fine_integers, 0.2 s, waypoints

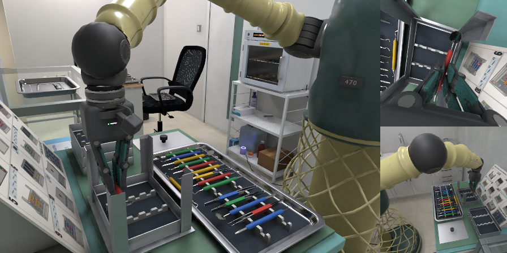R 915 -178 108, 0 1 -100, 98 -22 0, 9. Camera 1109 224 375, -66 -67 -35, -72 69 3
91461,-17824,10783,-24416,-19616,-73,909

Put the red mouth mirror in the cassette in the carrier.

91360,-17633,7271,-24465,-19656,-125,631
